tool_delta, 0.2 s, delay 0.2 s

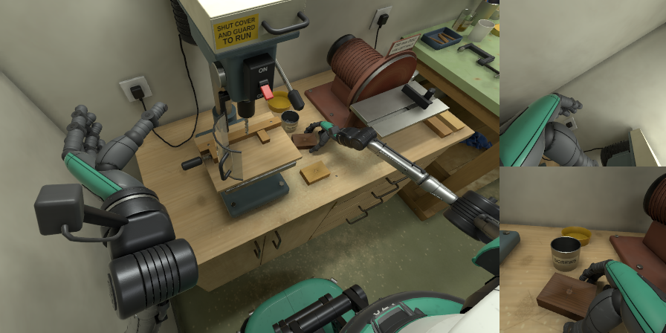R 233 754 589, -52 85 4, -7 -9 99, 69, tips 17 3 125, 23 89 126, 6 86 125, -10 40 66, -22 39 60. L -179 241 237, 8 -3 100, 98 -17 -9, 96, tips 15 12 123, 21 -106 124, 4 -106 125, -13 -107 122, -28 -104 102. Camera 771, 0 85 53, 100 1 0

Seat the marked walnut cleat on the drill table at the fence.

R498500503499500500479t498505500i500494500m500492500r500500500l500500500 L500500501500500500500
